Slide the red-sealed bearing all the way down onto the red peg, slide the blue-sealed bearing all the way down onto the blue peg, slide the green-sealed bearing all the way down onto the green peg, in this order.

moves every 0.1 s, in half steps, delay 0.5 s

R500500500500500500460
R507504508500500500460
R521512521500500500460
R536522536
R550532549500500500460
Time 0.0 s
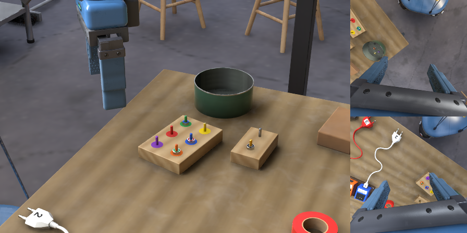C531 R474592425500600500471500596094e408558461 L490574531500600500471500596094e417539555

R558542557500500500460
R563550559
R562558558
R560562557
R552564550
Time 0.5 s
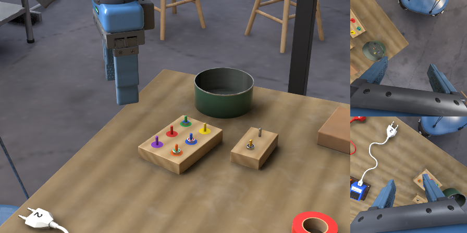C531 R482597432499600500471500596050e411558462 L490574531500600500471500596094e417539555

R541562540
R530552531
R521540521
R511522509
R503508503
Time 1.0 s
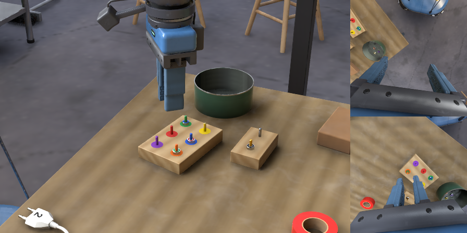C531 R498614448499600500471500596024e420556464 L490574531500600500471500596094e417539555

hold
hold
hold
R501506498
R501514498
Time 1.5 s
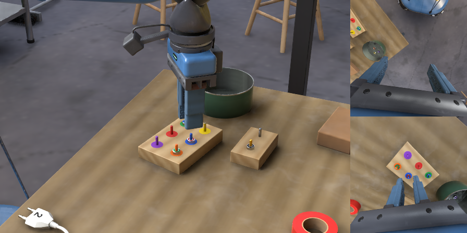C531 R503623453499600500471500596024e425554465 L490574531500600500471500596094e417539555

R500520500
R500524500
R500522500
R500518500
R498514499
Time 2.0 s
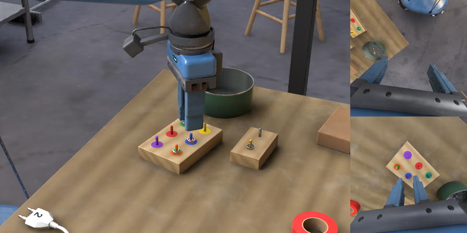C531 R503625452500600500471500596024e425554465 L490574531500600500471500596094e417539555

R498512499
R500508500
R500506500
hold
hold
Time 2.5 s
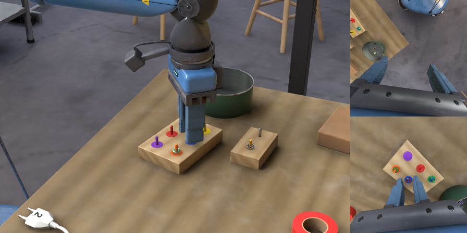C531 R503630452500600500471500596024e427553465 L490574531500600500471500596094e417539555

R500498500500500500476
hold
hold
hold
hold
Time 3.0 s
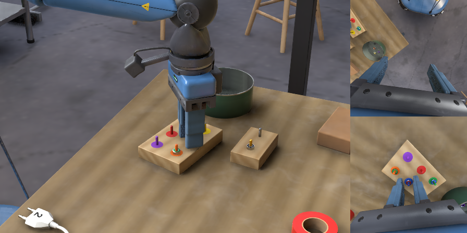C531 R503632452500600500471500596024e427553464 L490574531500600500471500596094e417539555

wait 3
R500492500
R500484500
R500476500
R497474501
R494478504
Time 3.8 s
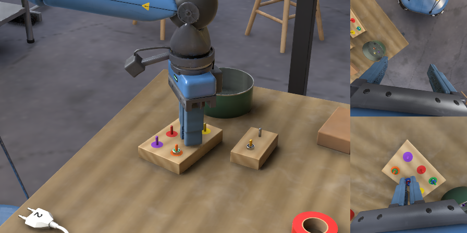C531 R503632452500600500471500596012e427553464 L490574531500600500471500596094e417539555

R490486507
R484492512
R477496518
R473502521
R474504519
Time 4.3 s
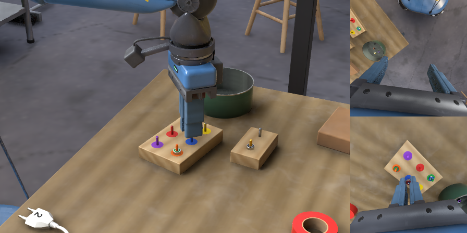C531 R503627452500600500471500596012e425554465 L490574531500600500471500596094e417539555

R480506515
R487508510
R494506504
hold
hold
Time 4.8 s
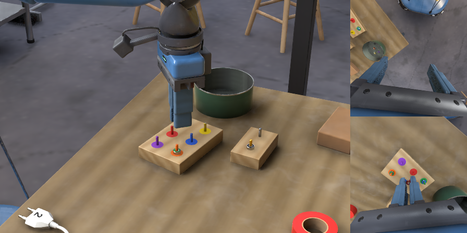C531 R498625457500600500471500596012e418556467 L490574531500600500471500596094e417539555

R502500501
R502502501
R500504500
R500506500
R500506500
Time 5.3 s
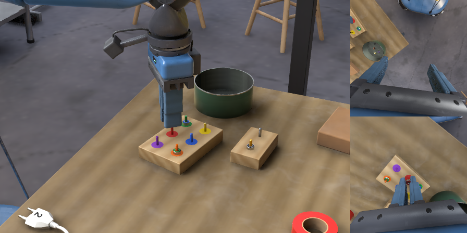C531 R495627458500600500471500596012e417557467 L490574531500600500471500596094e417539555

R500506500
R500506500
hold
hold
hold
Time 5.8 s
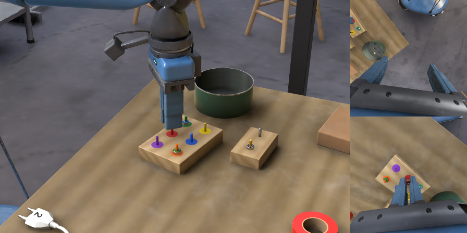C531 R495628458500600500471500596012e417557467 L490574531500600500471500596094e417539555

R500506500
R500514500
R500516500
R500510500
hold
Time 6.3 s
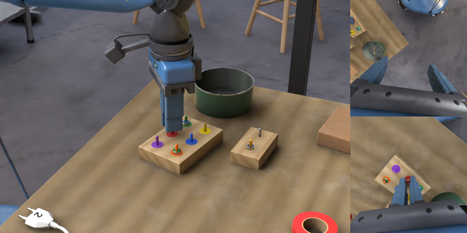C531 R496629458500600500471500596012e417557467 L490574531500600500471500596094e417539555

hold
R498500499500500500512
hold
hold
hold
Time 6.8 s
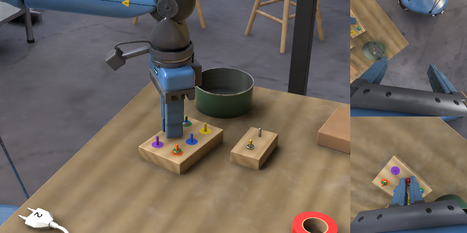C531 R496632458500600500471500596012e418556467 L490574531500600500471500596094e417539555

R500500500
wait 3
R500492500
R500484500
R499476502
R499472502
R503478503
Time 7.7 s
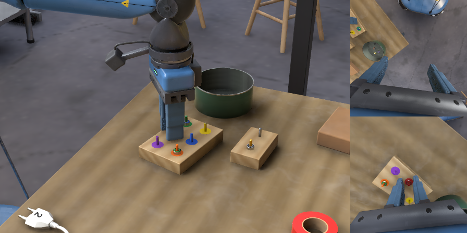C531 R495632458500600500471500596024e418556467 L490574531500600500471500596094e417539555

R507486510
R512492516
R518496523
R519500526
R517502525
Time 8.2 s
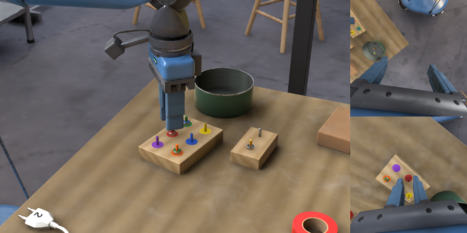C531 R496626459500600500471500596024e417557467 L490574531500600500471500596094e417539555

R515502520
R510502513
hold
R500500500501500498500
R500500500
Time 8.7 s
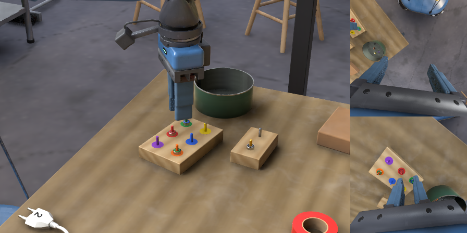C531 R500625465499600500471500596024e421555469 L490574531500600500471500596094e417539555

hold
hold
R500506500
R500512500
R500516500
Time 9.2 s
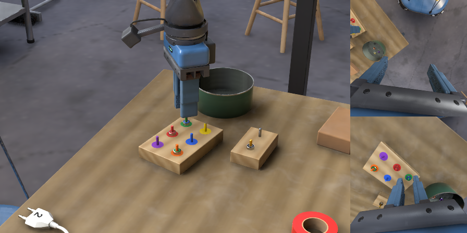C531 R501626466500600500471500596024e422555469 L490574531500600500471500596094e417539555

R500518500
R500516500
R500512500
R500510500
R500506500
hold
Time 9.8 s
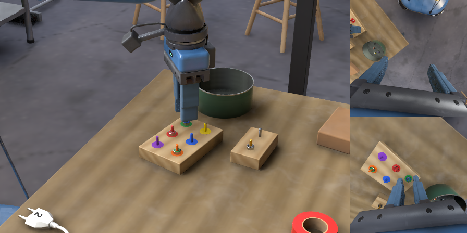C531 R502629466500600500471500596024e423555469 L490574531500600500471500596094e417539555

hold
R498500499500500500477
hold
hold
hold
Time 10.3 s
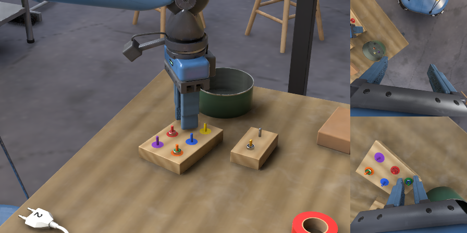C531 R502632466500600500471500596024e424555469 L490574531500600500471500596094e417539555

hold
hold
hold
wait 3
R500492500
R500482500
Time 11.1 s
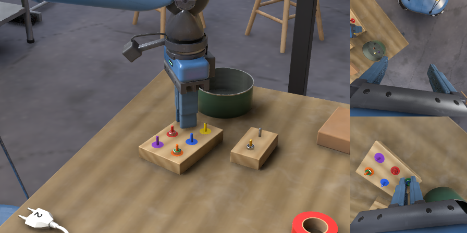C531 R502632466500600500471500596012e424555469 L490574531500600500471500596094e417539555

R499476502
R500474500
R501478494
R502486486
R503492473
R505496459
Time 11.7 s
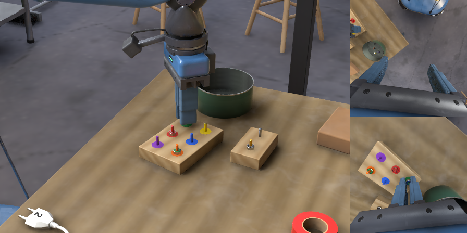C531 R502629466500600500471500596012e423555469 L490574531500600500471500596094e417539555

R506500452
R505504454
R505508465
R503508479
R502504490
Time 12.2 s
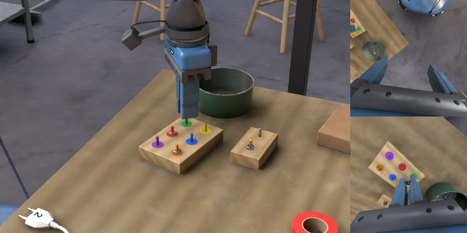C531 R502625460500600500471500596012e424555467 L490574531500600500471500596094e417539555

R499500497
hold
hold
R500502500
R500504500
